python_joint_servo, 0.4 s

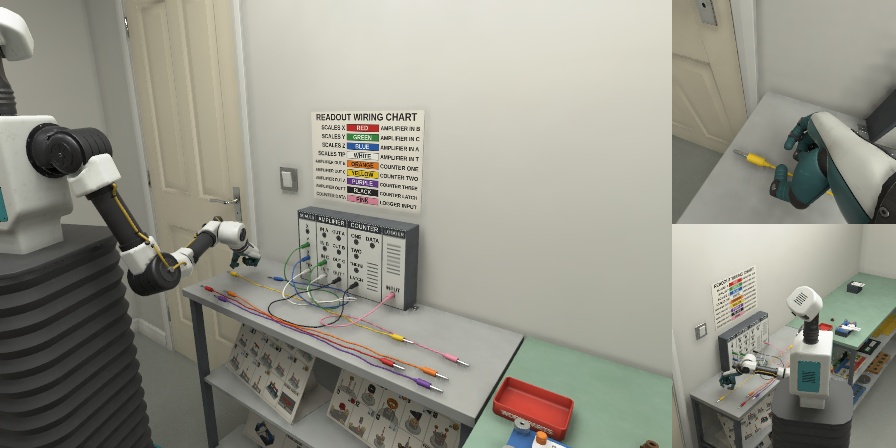R joints 3 20 97 25 -56 35, 496 -300 50, 17 44 -88, 91 -41 -3, 12, tips 17 28 106, 18 66 108, 7 43 74, -10 40 66, -22 40 59. Torso joints 421. Base. Camera -756 -965 595, 93 23 -28, 23 -97 -2
arm.servo_j([0.046, 0.342, 1.702, 0.429, -0.975, 0.619])
arm.gripper.move(0.012)
arm.move_thumb(0.017, 0.028, 0.106)
arm.move_index(0.018, 0.066, 0.108)
arm.move_middle(0.007, 0.043, 0.074)
arm.move_ring(-0.010, 0.040, 0.066)
arm.move_little(-0.022, 0.040, 0.059)
torso.move(0.421)
base.move(0.000, 0.000, 0.000)

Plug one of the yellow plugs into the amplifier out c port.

arm.servo_j([0.043, 0.338, 1.690, 0.434, -0.954, 0.609])
arm.move_index(0.017, 0.066, 0.108)
arm.move_middle(0.007, 0.044, 0.074)
arm.move_ring(-0.010, 0.040, 0.065)
arm.move_little(-0.021, 0.040, 0.059)
